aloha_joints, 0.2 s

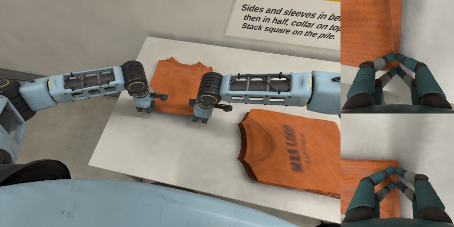R joints 87 22 -112 101 71 -67 -94, 446 -42 839, 17 0 -98, -98 1 -17, 0, tips 18 -13 130, 19 2 130, -19 5 131, -19 -12 130. L joints 55 51 -76 114 55 -81 62, 442 177 842, 18 0 -98, -98 0 -18, 0, tips 19 2 130, 19 -12 130, -19 -7 132, -19 4 132. Torso joints 712. Base. Head 12 60. Camera 119 14 1395, 48 10 -87, 20 -98 0
[0.952, 0.883, -1.324, 1.988, 0.965, -1.417, 1.088, 0.00, 0.019, 0.002, 0.130, 0.019, -0.012, 0.130, -0.019, -0.007, 0.132, -0.019, 0.004, 0.132, 1.515, 0.383, -1.955, 1.760, 1.245, -1.166, -1.648, 0.00, 0.018, -0.013, 0.130, 0.019, 0.002, 0.130, -0.019, 0.005, 0.131, -0.019, -0.012, 0.130, 0.712, 0.000, 0.000, 0.000, 0.202, 1.051]

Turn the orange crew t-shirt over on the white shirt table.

[0.957, 0.884, -1.320, 1.991, 0.971, -1.424, 1.086, 0.00, 0.019, -0.010, 0.124, 0.019, 0.006, 0.122, -0.019, 0.016, 0.119, -0.019, -0.018, 0.119, 1.520, 0.385, -1.950, 1.765, 1.251, -1.172, -1.650, 0.00, 0.019, -0.002, 0.126, 0.019, -0.016, 0.120, -0.019, -0.013, 0.120, -0.019, 0.007, 0.122, 0.712, 0.000, 0.000, 0.000, 0.201, 1.051]
